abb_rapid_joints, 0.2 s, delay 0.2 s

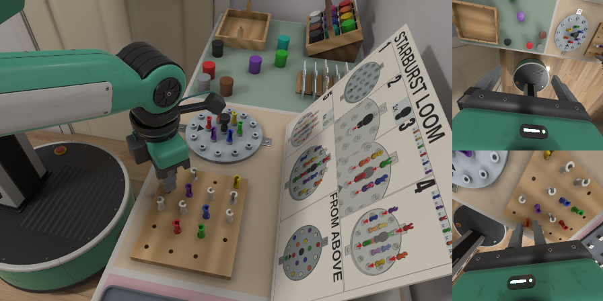R joints 98 44 -112 100 -87 72 10, 596 -235 851, 0 1 -100, 70 -71 0, 22. L joints 110 37 -87 101 -71 102 -114, 551 155 1119, 0 0 -100, 0 -100 0, 110. Torso joints 576. Camera 756 -556 1302, -12 67 -73, 98 22 4
T_ROB_R: MoveAbsJ [97.8,43.8,-111.7,100.0,-87.2,72.5,10.0], vmax, fine, tool0;
T_ROB_R: g_MoveTo 22.2;
T_ROB_L: MoveAbsJ [109.9,37.3,-86.9,100.7,-71.5,101.6,-114.3], vmax, fine, tool0;
T_ROB_L: g_MoveTo 110.0;
Set_torso [575.9];

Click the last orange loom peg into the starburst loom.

T_ROB_R: MoveAbsJ [95.9,43.3,-112.2,99.3,-88.7,70.9,10.3], vmax, fine, tool0;
